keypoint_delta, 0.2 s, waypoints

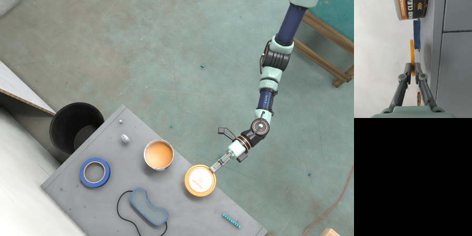R 137 1178 176, -77 3 -64, 3 100 2, 8. Base. Camera 1230, 0 95 30, 100 0 0

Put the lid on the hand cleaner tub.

R493446496500521501500503503 B500500500
